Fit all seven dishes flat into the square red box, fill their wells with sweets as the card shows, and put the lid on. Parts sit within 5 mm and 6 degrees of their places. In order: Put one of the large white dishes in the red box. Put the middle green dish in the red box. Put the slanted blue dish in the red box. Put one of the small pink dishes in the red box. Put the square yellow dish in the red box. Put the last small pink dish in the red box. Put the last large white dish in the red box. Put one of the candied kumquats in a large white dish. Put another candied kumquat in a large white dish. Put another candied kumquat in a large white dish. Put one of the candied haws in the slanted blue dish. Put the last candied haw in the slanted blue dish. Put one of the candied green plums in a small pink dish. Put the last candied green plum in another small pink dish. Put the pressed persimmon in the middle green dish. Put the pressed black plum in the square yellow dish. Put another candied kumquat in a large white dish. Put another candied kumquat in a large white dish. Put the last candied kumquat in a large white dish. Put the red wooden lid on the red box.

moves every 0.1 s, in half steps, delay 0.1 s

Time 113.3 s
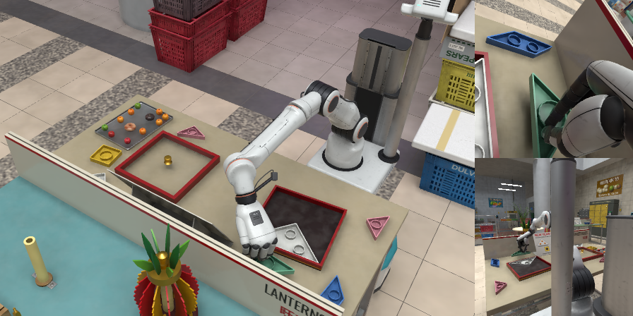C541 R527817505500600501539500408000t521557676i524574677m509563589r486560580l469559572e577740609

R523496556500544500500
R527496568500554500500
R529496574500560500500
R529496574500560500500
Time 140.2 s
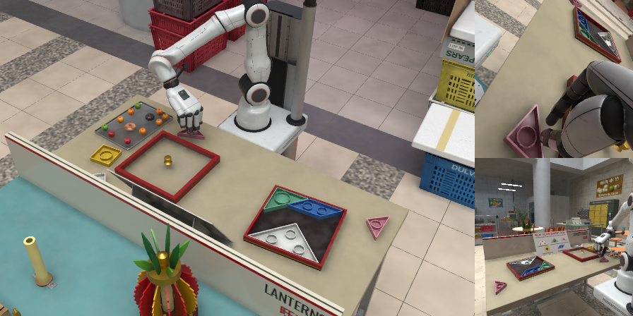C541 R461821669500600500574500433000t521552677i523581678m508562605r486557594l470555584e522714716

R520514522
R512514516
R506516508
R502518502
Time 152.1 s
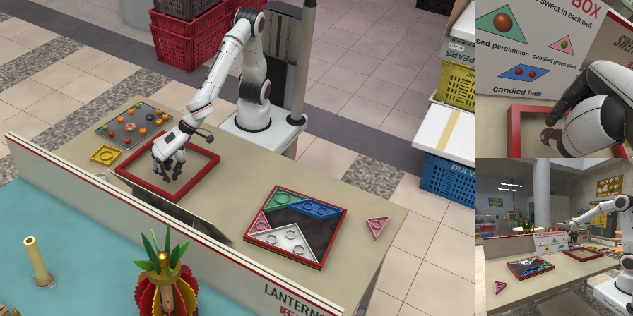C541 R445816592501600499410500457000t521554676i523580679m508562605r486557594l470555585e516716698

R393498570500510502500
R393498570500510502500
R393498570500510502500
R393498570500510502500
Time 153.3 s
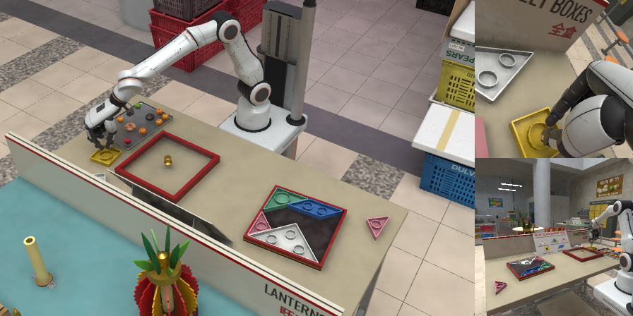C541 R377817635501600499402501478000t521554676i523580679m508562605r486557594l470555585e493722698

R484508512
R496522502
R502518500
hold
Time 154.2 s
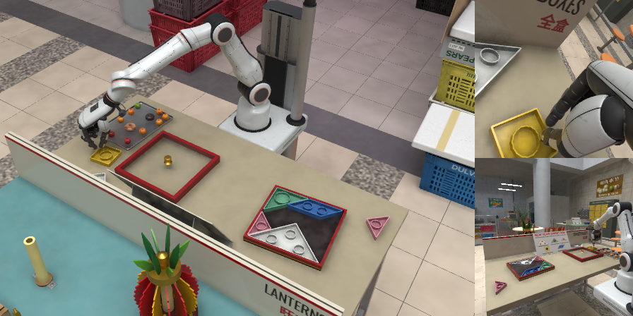C541 R371820639500600500402500480000t521554676i523580679m508562605r486557594l470555585e489724697

hold
hold
R504504490t500498500i499502500
R506510480498502502500
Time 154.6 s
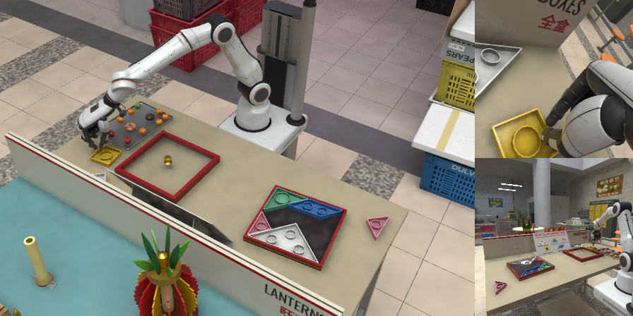C541 R371820638500600500402500480000t521554676i523580678m508562605r486557594l470555585e489724697

R508514474
R506512478
R504514486
R502514496
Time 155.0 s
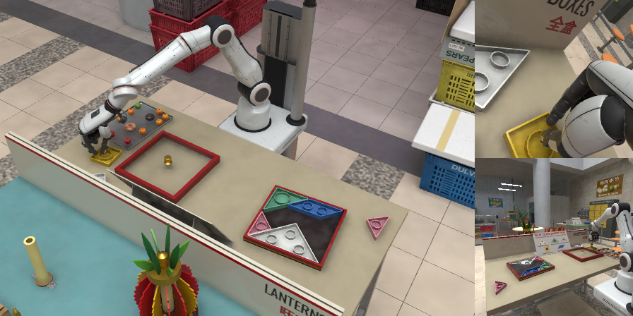C541 R372824633500600500402500481000t521552676i523581678m508562606r486557594l470555585e488725695

R502516502
R502516502
R502514502
R502510502
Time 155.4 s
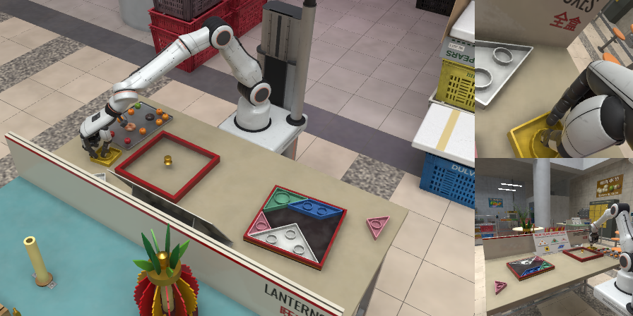C541 R372827633500600500402500481000t521552676i523581678m508562606r486557594l470555585e487726694

hold
Ri500501500
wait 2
Rt500502500i500498500
Rt500505500i500496500
Ri500495500
Rt501500500i501494500
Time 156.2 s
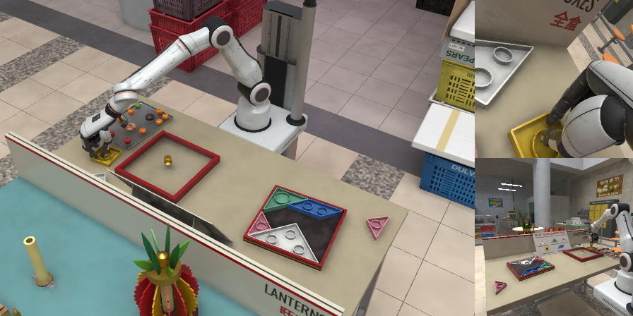C541 R372828633499600499402499481000t521553677i523580678m508562606r486557594l470555585e487726694

Rt501503499i501497499
Rt501509497i501493497m500500497r500500497l500500497
Rt501515495i502489495m501499495r500500496l501500496
Rt501514495i502488495r500500496
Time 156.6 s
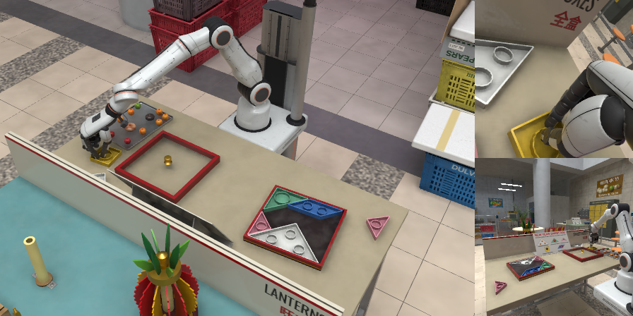C541 R372828633499600499402499481000t521555676i524575678m508562605r486557593l470555584e487726694

Rm500500495r500500496l501501496
Rm500500495r500500496
Rm500500496r500501496l501501497
Rm500500496r500501496l500501497
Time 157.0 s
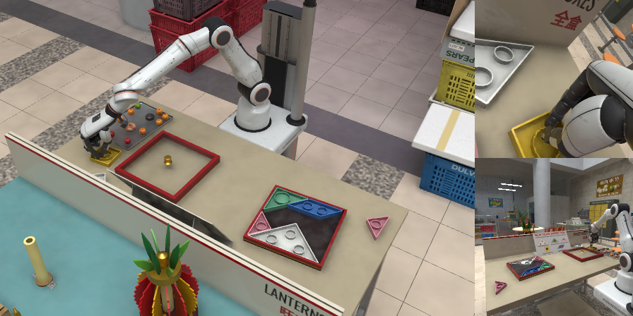C541 R372828633499600499402499480000t521557676i524574677m509561598r486557587l470556579e487726694

Rm500500496r499501496l500501497
R500494500m500500496r499501496l500501497
R500484500t502513496m500501496l500501497
R502468500r500502497
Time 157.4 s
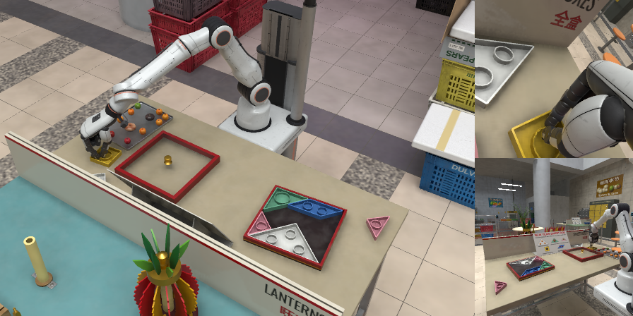C541 R372828633500600500402500481000t521557676i524574677m509561593r486558583l470558575e487726694

R502456502m500502498l500501498
R502452502
R500454502m500501499r499502499
R502472500
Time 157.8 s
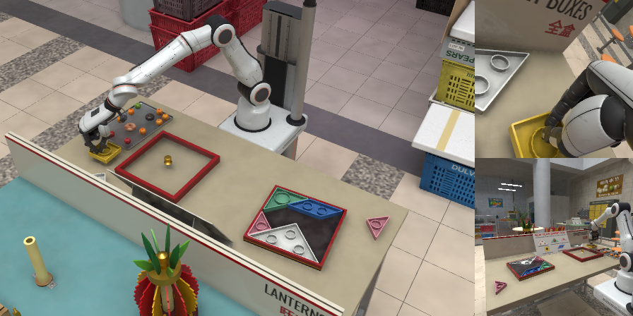C541 R372820633499600499402499481000t521557676i524574677m509564590r486560580l469559572e489725695

R502490500
hold
hold
hold
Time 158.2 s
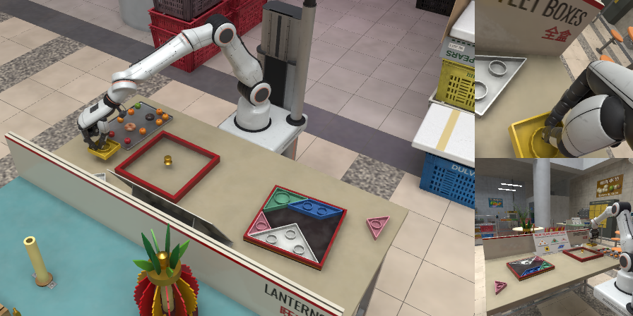C541 R372816633500600500402499481000t521557676i524574677m509564589r485561579l469559572e490724695

hold
R502498504
hold
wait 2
R514474494
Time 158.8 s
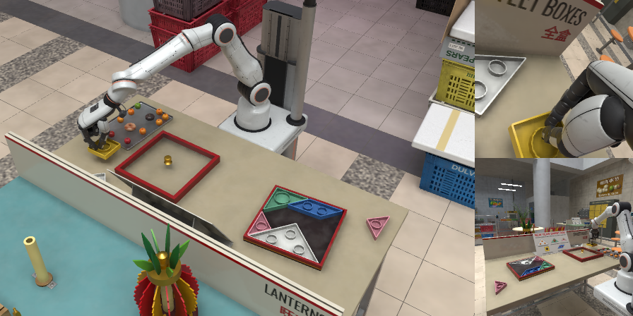C541 R372817633500600500402499481000t521557676i524574677m509564589r485561579l469559572e490724696

R532456486500496500500
R560462473500492500500
R581490465500488498500
R599500454500486498500
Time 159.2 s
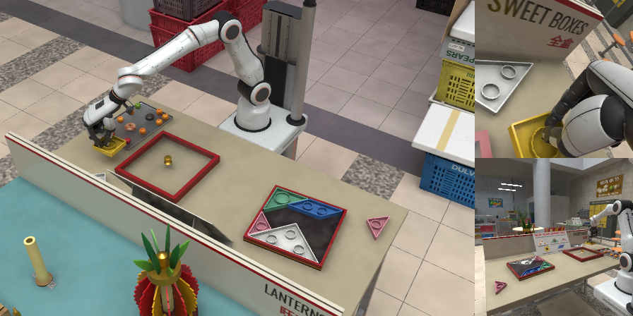C541 R381811629500600499403499477000t521557676i524574677m509564589r485561579l469559572e495722697

R607498450500484498500
R613498446502484498500
R609498448502484498500
R609500448500484498500
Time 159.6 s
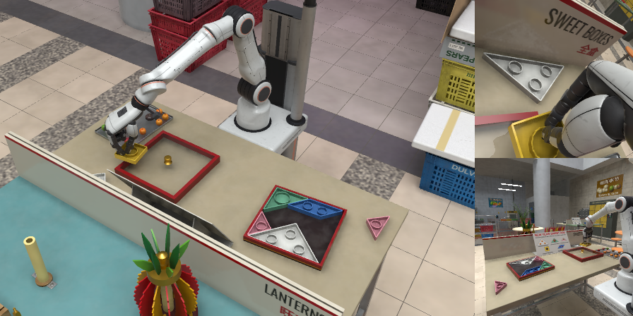C541 R404811618499600500406499466000t521557676i524574677m509564589r485561579l469559572e506717700

R611498448500484496500
R611498448500482496500
R613498448500482496500
R613500448500484496500
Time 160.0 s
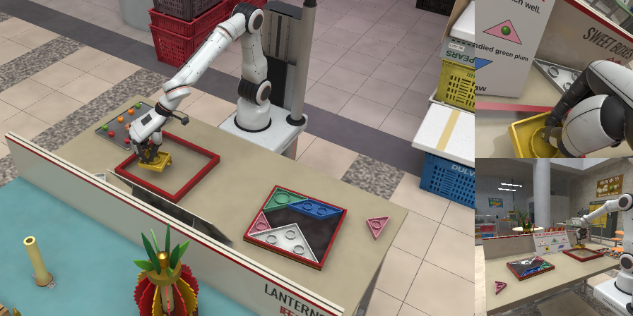C541 R429810606499600500411499454000t521557676i524574677m509564589r485561579l469559572e515715704

R609500448500484496500
R609500448500484496500
R609498448500484496500
R609500448500484496500
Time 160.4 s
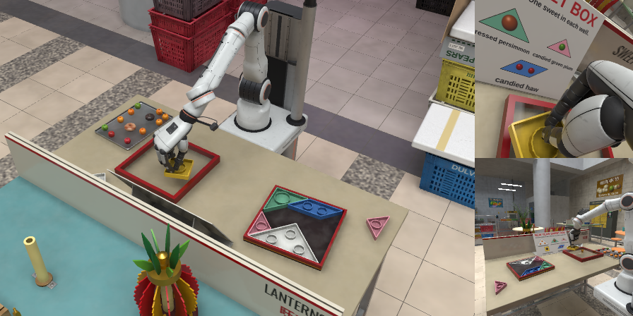C541 R453811595500600501417500445000t521557676i524574677m509564589r485561579l469559572e520714706

R611500446500482498500
R611500448500482498500
R609498448500484496500
R609498448500484496500
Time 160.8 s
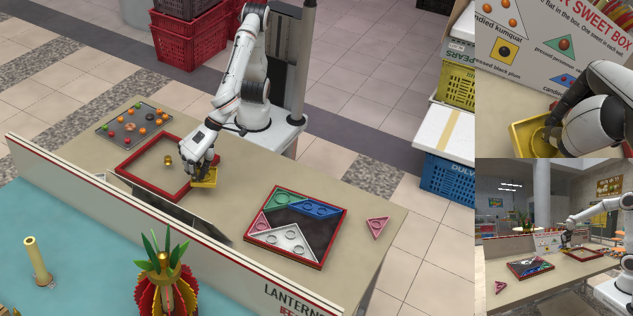C541 R477811584499600501424500434000t521557676i524574677m509564589r485561579l469559572e523714705

R609498448500484496500
R609498448500484496500
R609498448500482496500
R609500448500482496500
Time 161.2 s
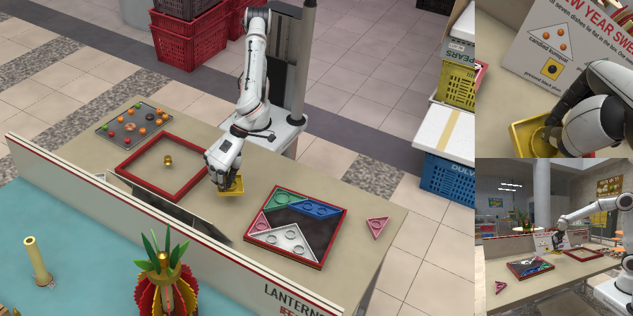C541 R501810573500600502433501426000t521557676i524574677m509564589r485561579l469559572e525715699

R609500446500484498500
R607498448500484498500
R607502448500484496500
R599522454498484496500
